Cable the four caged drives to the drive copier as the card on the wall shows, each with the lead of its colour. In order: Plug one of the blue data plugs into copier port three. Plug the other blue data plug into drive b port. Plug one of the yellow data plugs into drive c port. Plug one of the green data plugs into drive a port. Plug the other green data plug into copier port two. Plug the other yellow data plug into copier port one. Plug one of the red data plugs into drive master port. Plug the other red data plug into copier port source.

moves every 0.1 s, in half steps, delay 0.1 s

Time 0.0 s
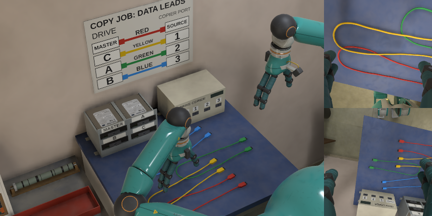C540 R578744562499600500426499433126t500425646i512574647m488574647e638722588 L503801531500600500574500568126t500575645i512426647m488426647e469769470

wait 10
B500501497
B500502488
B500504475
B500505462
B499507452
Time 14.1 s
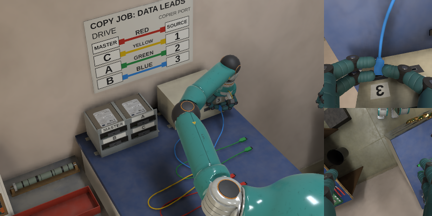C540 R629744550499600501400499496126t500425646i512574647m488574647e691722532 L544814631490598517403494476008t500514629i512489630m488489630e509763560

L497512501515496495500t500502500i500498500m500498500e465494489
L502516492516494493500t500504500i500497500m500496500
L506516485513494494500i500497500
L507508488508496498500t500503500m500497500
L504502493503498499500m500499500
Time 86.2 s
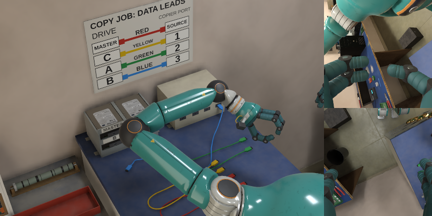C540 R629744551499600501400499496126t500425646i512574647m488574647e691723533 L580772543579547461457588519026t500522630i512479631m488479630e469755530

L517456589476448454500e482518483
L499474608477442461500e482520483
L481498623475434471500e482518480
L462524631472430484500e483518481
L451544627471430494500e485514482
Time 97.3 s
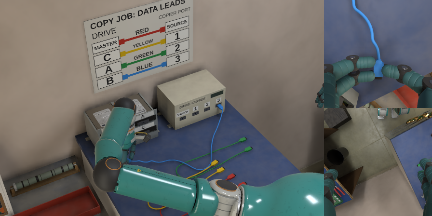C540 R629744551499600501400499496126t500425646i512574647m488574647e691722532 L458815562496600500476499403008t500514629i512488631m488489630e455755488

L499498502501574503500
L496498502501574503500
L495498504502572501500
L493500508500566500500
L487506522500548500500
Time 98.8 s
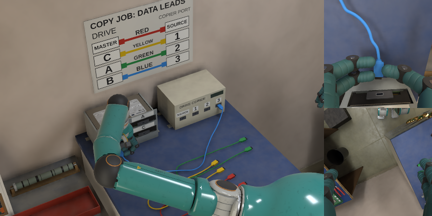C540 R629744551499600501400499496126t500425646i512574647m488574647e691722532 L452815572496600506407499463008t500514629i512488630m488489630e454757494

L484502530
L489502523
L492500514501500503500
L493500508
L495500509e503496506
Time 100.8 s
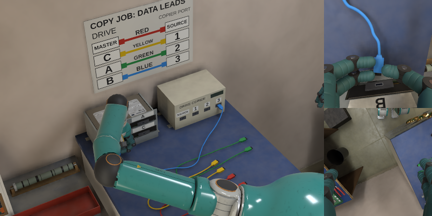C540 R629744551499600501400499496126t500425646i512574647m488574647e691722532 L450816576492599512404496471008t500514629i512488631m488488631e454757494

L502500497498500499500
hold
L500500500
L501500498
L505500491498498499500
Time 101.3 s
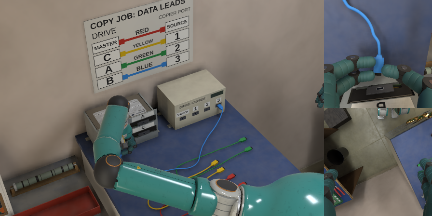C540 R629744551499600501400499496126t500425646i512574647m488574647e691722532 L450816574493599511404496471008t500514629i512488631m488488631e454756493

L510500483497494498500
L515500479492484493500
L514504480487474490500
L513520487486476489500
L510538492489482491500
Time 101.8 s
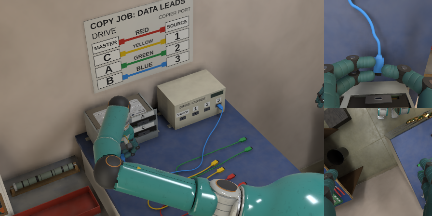C540 R629744551499600501400499496126t500425646i512574647m488574647e691722532 L453816569497600504409499459008t500514629i512488631m488488631e454756492

L503540495494490494500
L499530497
L500518500
L502510501
hold
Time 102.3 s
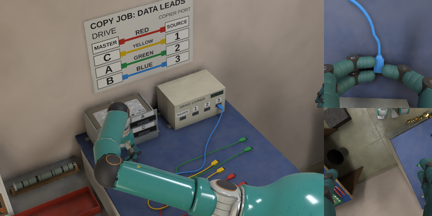C540 R629744551499600501400499496126t500425646i512574647m488574647e691722532 L454824568501600500412500453008t500514629i512489630m488489631e454758494

hold
L500500500
hold
hold
hold
Lt500492495i500507497m500507496
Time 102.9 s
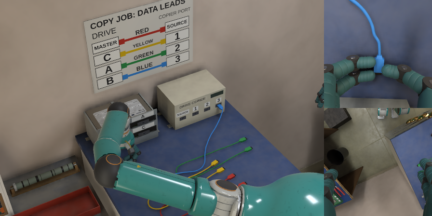C540 R629744551499600501400499496126t500425646i512574647m488574647e691722532 L454824568501600500412500453008t500514629i512489630m488489631e454758495

Lt500499499i500501499m500501499
Lt500501500i500499500m500499500
Lt500503500i500497500m500497500
Lt500504500i500496500m500495500
Lt500504500i500496500
hold
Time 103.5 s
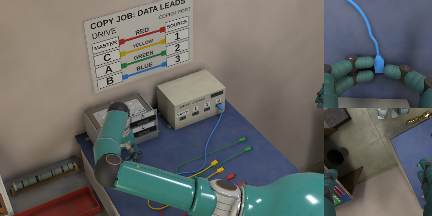C540 R629744551499600501400499496126t500425646i512574647m488574647e691722532 L454824569501600500412500453014t500517629i512486630m488486631e454758494

Lt500501500
Lm500499500
L502504497
L504506493t500499500i500499500
L505506491
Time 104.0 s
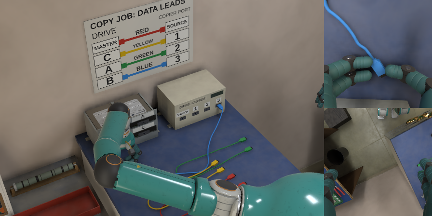C540 R629744551499600501400499496126t500425646i512574647m488574647e691722532 L455824568501600500412500453018t500519629i512484630m488483631e454758494

L504504493i500499501
hold
hold
Li500499501
L498504499500498500500
L498502499500482500500
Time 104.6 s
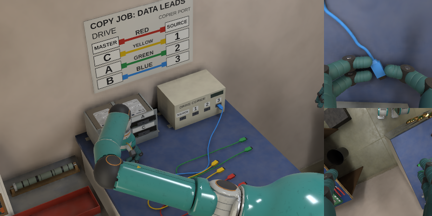C540 R629744551499600501400499496126t500425646i512574647m488574647e691722532 L455825567501600500412501453017t500518629i512484630m488484630e454757493

L500498500500460500500m500499501
L499498502499440502500i500499501
L499500502499430502500
L501502503500448500500
L500504500
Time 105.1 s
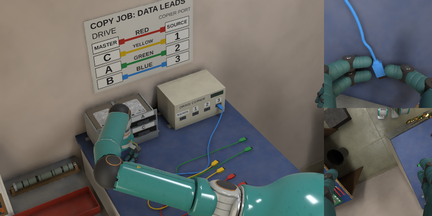C540 R629744551499600501400499496126t500425646i512574647m488574647e691722532 L455824567500600500437500423018t500518629i512483631m488483631e454757493

L500504500500496500500i500500499
hold
hold
L498504499
hold
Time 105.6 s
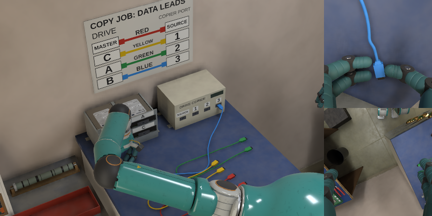C540 R629744551499600501400499496126t500425646i512574647m488574647e691722532 L455825567501600500445500417017t500518629i512483630m488484630e454757493

hold
hold
L498500499
L497498501
hold
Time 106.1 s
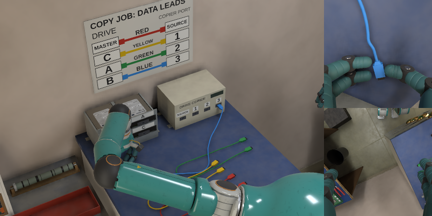C540 R629744551499600501400499496126t500425646i512574647m488574647e691722532 L455825567501600500445500417017t500518629i512483630m488483630e454757493

L496500502
L499502502
L500504500
hold
L500504500
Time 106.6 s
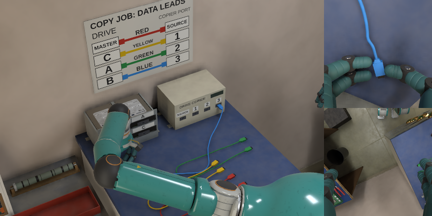C540 R629744551499600501400499496126t500425646i512574647m488574647e691722532 L455825568501600500445500417017t500518629i512483630m488483631e454758494

hold
hold
hold
Lt500496500i500504500m500504500
Lt500495500
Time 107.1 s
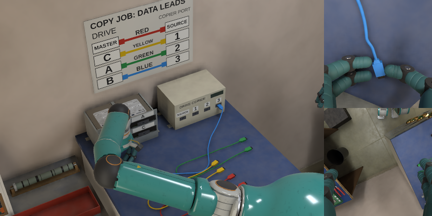C540 R629744551499600501400499496126t500425646i512574647m488574647e691722532 L455825568501600500444500417017t500518629i512483630m488484630e454758494

L499502497m500505500
L499500497t500497501i500504501m500504501
Lt500502500i500499500m500501500
L500502500t500496497i500504498m500504498
Lt500490494i500509496m500508496
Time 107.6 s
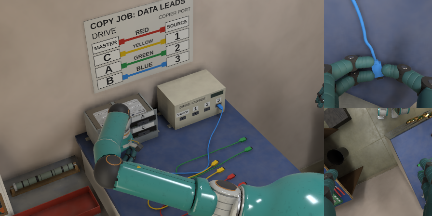C540 R629744551499600501400499496126t500425646i512574647m488574647e691722532 L455824568501600500444500417010t500514630i512487631m488488631e454757494

L500500500t500486492i500512494m500511494
hold
Lt500487492i500509495m500512494
Lt500487492
hold
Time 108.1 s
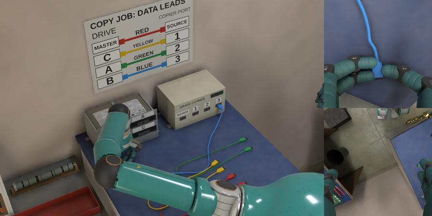C540 R629744551499600501400499496126t500425646i512574647m488574647e691722532 L455825568501600500444500417007t500513629i512491629m488488630e454757494

Li500509495
L500500500
L500496500
L499492502
L499486502
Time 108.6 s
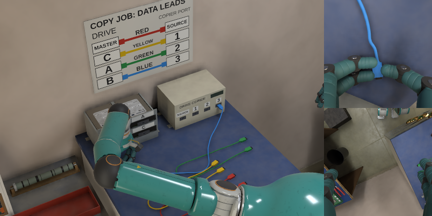C540 R629744551499600501400499496126t500425646i512574647m488574647e691722532 L455824568501600500444500417006t500513629i512491629m488488631e454757494

L500480500t500486491m500513493
L502470497502506501500
L504464493501516503500
L504470493500534504500
L503478495501550505500
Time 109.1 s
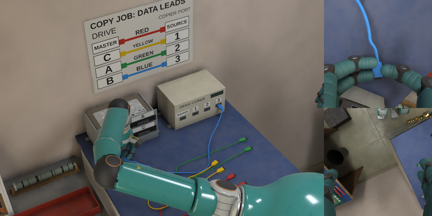C540 R629744551499600501400500496126t500425646i512574647m488574647e691722532 L455819567500600501442500419006t500512630i512491629m488488631e454756492

L502486497503564506500
L499492502503568506500
L489500519502552504500
L480508537503532502500
L478510541502516501500
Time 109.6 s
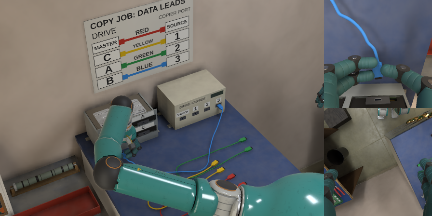C540 R629744551499600501400499496126t500425646i512574647m488574647e691722532 L455814568495600504408497461006t500512630i512491629m488487631e455755491

L483504532
L490500517
hold
hold
hold
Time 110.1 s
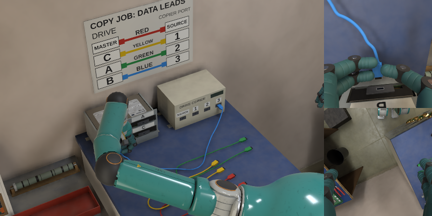C540 R629744551499600501400499496126t500425646i512574647m488574647e691722532 L451815575495600505406497467006t500512630i512491629m488487631e455758497

L493500512500498500500
L489500523499496502500
L490500522499496502500
L494498515
L494498510
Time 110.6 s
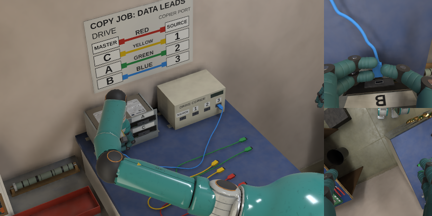C540 R629744551499600501400500496126t500425646i512574647m488574647e691722532 L449815578494600505406496465006t500512630i512491629m488487631e455760501

L495500509502500501500
L494502510505504503500
L492502514507506504500
L491502516509508505500
L490504517509510505500
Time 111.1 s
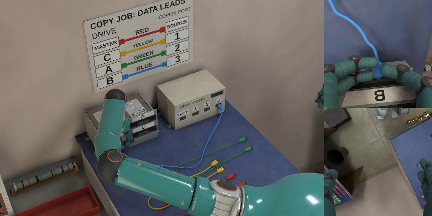C540 R629744551499600501400499496126t500425646i512574647m488574647e691722532 L448815580493599508406496468006t500512630i512491629m488487631e455760501

L491504516505508503500
L492502514
hold
hold
L493502512t500488492i500508497m500513494
L494504510t500495496i500502499m500506496
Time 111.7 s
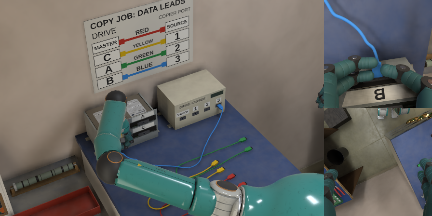C540 R629744550499600501400499496126t500425646i512574647m488574647e691722532 L447815580491599511404495471006t500512630i512491629m488487631e455760500

L499506506499500497500t500503499i500495501m500499499
L501508503497498494500t500506500i500492502m500496499
L504510498496498491500t500506501i500492502
L507510492496500491500t500505501i500493502m500495500
Li500497501
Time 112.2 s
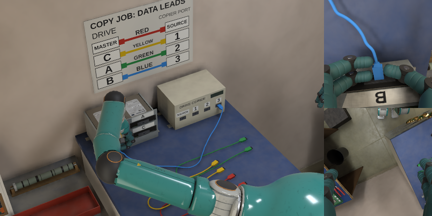C540 R629744551499600501400499496126t500425646i512574647m488574647e691722532 L448817580495599510404499471016t500517630i512484630m488484630e455760500

L502500497t500501500i500499500m500499500
L501500498498500499500t500499500i500501500
Lm500501501
Lt500495500i500504500m500504501
L502500501t500495500i500505500m500505500
